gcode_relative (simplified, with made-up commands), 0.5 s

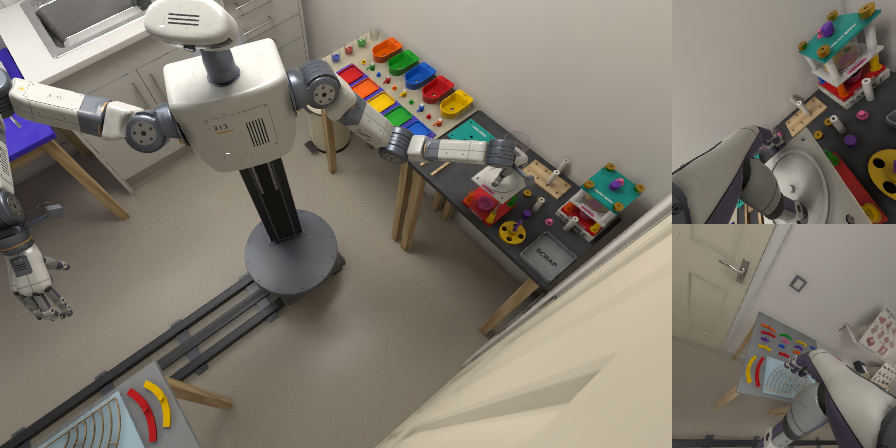R 390 -488 405, 0 0 -100, 100 0 0, 96, tips 15 -12 123, 21 106 124, 4 106 125, -13 107 122, -28 104 102. L 319 741 158, -7 -2 -100, 32 -95 -1, 77, tips 16 0 125, 23 -92 125, 6 -92 125, -10 -43 56, -22 -42 51. Base. Camera 891 60 1276, -46 9 -88, 30 95 -6

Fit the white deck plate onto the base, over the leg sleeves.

T2 G91 G1 X0.2 Y0.1 Z-4.6 A0.1 B-0.2 C0.0 S62.4
